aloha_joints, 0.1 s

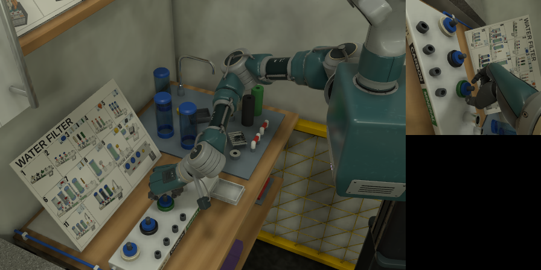R joints 63 38 -97 114 15 -83 65, 502 -86 66, 14 -38 -92, 96 28 4, 22, tips 14 20 124, 15 70 125, 6 44 64, -10 43 58, -21 41 52. Torso joints 801. Base. Camera 282 708 962, 10 -76 -64, -99 -12 -2
[1.102, 0.659, -1.695, 1.996, 0.261, -1.451, 1.132, 0.23, 0.014, 0.020, 0.124, 0.015, 0.070, 0.125, 0.006, 0.044, 0.064, -0.010, 0.043, 0.058, -0.021, 0.041, 0.052, 0.801, 0.000, 0.000, 0.000]

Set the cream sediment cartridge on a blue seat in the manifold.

[1.132, 0.671, -1.667, 2.038, 0.304, -1.486, 1.108, 0.32, 0.014, 0.015, 0.124, 0.015, 0.077, 0.126, 0.006, 0.044, 0.070, -0.010, 0.042, 0.062, -0.021, 0.041, 0.055, 0.801, 0.000, 0.000, 0.000]
